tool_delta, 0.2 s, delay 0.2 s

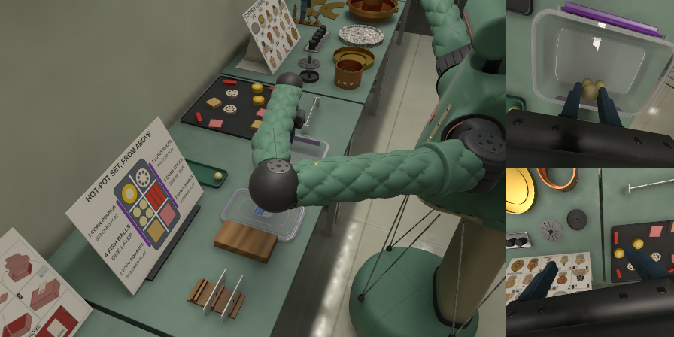R 211 705 1742, 0 100 0, -26 0 -97, 110. L 110 928 1181, 0 100 0, 93 0 -38, 26. Base. Camera 1863, 0 67 74, 100 0 0

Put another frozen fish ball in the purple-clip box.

R501500500500500500500 L501501538500500500497 B500500500
